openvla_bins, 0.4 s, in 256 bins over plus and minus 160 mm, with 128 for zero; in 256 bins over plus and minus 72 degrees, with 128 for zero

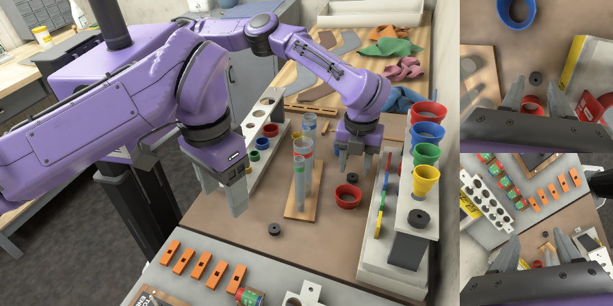R -9 66 472, 16 76 63, -65 -39 65, 59. L 303 36 735, 16 76 63, 88 18 -44, 42. Base. Camera 583, -16 -76 -63

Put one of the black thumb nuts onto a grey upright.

128 128 128 128 128 128 161 130 141 139 128 128 128 113 128 128 128
